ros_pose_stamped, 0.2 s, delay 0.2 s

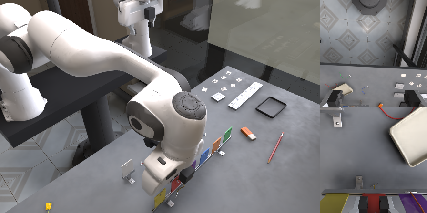R 821 -266 878, -12 1 -99, 6 100 0, 14. L 408 50 1094, 0 0 -100, 0 100 0, 80. Camera 1052 -575 1458, -51 57 -65, 75 66 0
right_pose: {position: {x: 0.8206, y: -0.2664, z: 0.8778}, orientation: {x: -0.030, y: -0.998, z: -0.002, w: 0.063}}
right_gripper: {position: 0.0143}
left_pose: {position: {x: 0.4076, y: 0.0502, z: 1.0938}, orientation: {x: 0.000, y: -1.000, z: 0.000, w: 0.000}}
left_gripper: {position: 0.0800}

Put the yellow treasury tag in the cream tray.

right_pose: {position: {x: 0.8416, y: -0.2673, z: 0.9056}, orientation: {x: -0.030, y: -0.999, z: -0.001, w: 0.017}}
right_gripper: {position: 0.0203}
left_pose: {position: {x: 0.4074, y: 0.0503, z: 1.0938}, orientation: {x: 0.000, y: -1.000, z: 0.000, w: 0.000}}
